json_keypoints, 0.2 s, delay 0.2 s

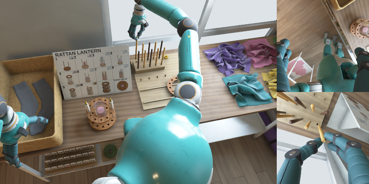R 507 -490 267, -5 16 -99, 25 96 14, 5, tips 0 -9 146, 12 10 148, -12 17 147. L 327 273 496, 0 -1 -100, 27 -96 1, 126, tips 0 75 145, 12 -74 147, -12 -74 147. Base. Camera -57 245 1162, 30 -42 -85, -78 -63 4
{"right": {"points": [514.0, -509.1, 385.0, 504.2, -502.5, 264.9, 510.6, -478.2, 268.4], "thumb": [0.0, -8.7, 146.3], "index": [11.5, 10.4, 147.9], "middle": [-11.5, 17.1, 146.7]}, "left": {"points": [326.7, 274.1, 616.3, 346.9, 203.1, 496.8, 307.0, 343.7, 495.9], "thumb": [0.0, 75.1, 145.4], "index": [11.5, -74.1, 146.5], "middle": [-11.5, -74.1, 146.5]}, "base": [0.0, 0.0, 0.000]}

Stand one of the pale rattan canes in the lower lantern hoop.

{"right": {"points": [513.7, -509.1, 484.5, 504.5, -500.1, 364.8, 509.4, -480.9, 367.5], "thumb": [0.0, -3.2, 144.4], "index": [11.5, 2.5, 145.1], "middle": [-11.5, 17.0, 146.7]}, "left": {"points": [327.0, 274.1, 616.1, 347.1, 203.1, 496.6, 307.2, 343.7, 495.6]}}
